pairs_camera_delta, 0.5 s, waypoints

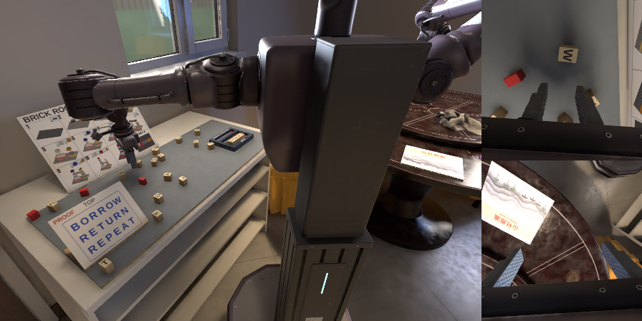R 645 -243 937, 1 85 53, -100 2 -2, 110. L -417 8 955, 2 85 53, -63 -40 66, 38. Base. Camera 582, -1 -85 -53

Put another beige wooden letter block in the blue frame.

R: position x=+0 y=+0 z=+0 | L: position x=-42 y=+25 z=-18 rotation rx=-0.1 ry=+0.6 rz=+0.9 | base forward=+0 left=+0 turn_left=+0.0
